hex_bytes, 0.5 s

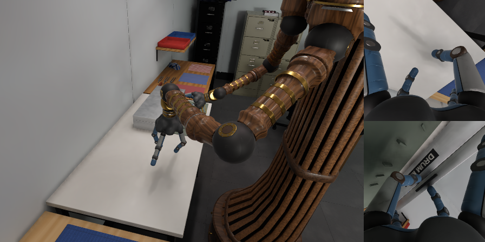R 45 739 1396, -86 47 18, -46 -88 10, 31, tips 0 -25 179, 146 0 158, 0 25 179, -146 0 158. L -27 665 826, 0 100 0, 92 0 -39, 59, tips 0 40 179, 144 0 160, 0 -39 179, -146 0 158. Base. Camera 1640, 3 53 85, 100 -6 0

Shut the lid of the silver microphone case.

7FE7A867485E7F58016058006B98008008008008039DA77C8008008008017FB803800800800B24800800800800800800800800800800800800801801803
